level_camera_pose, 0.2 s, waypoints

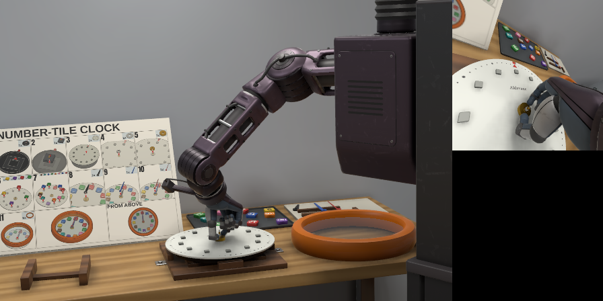R -30 456 1530, 1 100 0, 48 0 88, 9, tips 14 23 90, 15 54 91, 6 37 57, -8 35 51, -18 33 46. Base. Camera 1276, -1 17 99, 100 4 0
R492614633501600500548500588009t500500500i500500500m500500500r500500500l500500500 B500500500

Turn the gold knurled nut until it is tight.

R492614633500600500561500579000t501509496i502490496m500500499r499500498l500501498
